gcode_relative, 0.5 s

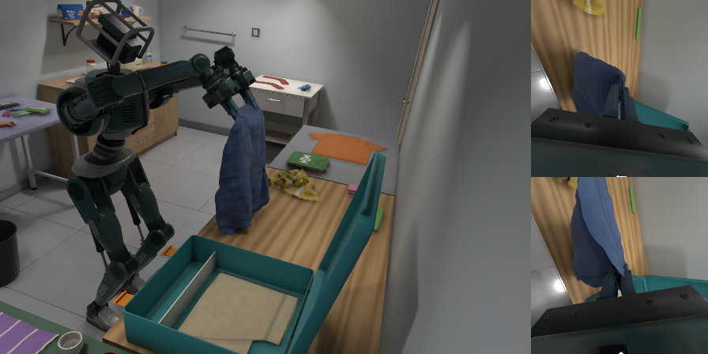R 597 -85 1236, 61 21 -77, 78 0 62, 7. L 596 68 1233, 63 -2 -78, 75 -25 61, 6. Base. Camera 1092 -1257 1646, -27 85 -45, 93 34 9

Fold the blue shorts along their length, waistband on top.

T1 G91 G1 X-0.3 Y0.6 Z44.0 A0.0 B0.0 C0.0 S7.7
T2 G91 G1 X0.2 Y-0.3 Z43.9 A0.0 B0.0 C0.0 S4.4
